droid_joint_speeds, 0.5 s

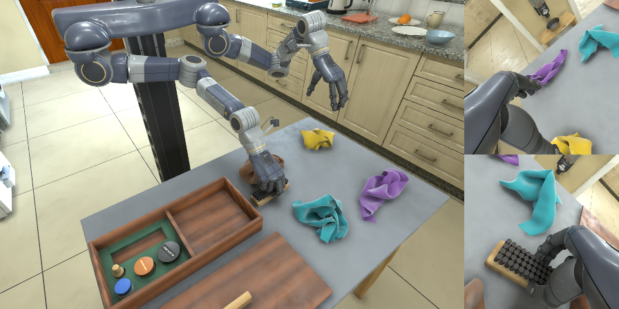R joints -73 77 95 64 -83 -43 4, 557 123 35, 0 0 -100, 100 9 0, 31, tips 15 22 124, 24 67 125, 7 68 125, -10 40 63, -21 39 57. L joints 71 67 -48 102 61 -96 10, 474 389 229, 0 0 -100, -100 0 0, 96, tips 15 12 123, 21 -106 124, 4 -106 125, -13 -107 122, -28 -104 102. Torso joints 538. Base. Camera 975 -264 654, -65 39 -65, 53 85 -3

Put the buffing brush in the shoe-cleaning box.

[-0.03, 0.09, -0.07, 0.09, -0.02, -0.11, -0.05, 0.85, 0.000, 0.015, -0.004, -0.002, -0.009, -0.002, -0.001, -0.008, -0.004, 0.000, 0.002, -0.005, -0.001, 0.004, -0.005, 0.00, 0.00, 0.00, 0.00, 0.00, 0.00, 0.00, 0.00, 0.000, 0.000, 0.000, 0.000, 0.000, 0.000, 0.000, 0.000, 0.000, 0.000, 0.000, 0.000, 0.000, 0.000, 0.000, 0.000, 0.000, 0.000, 0.000]
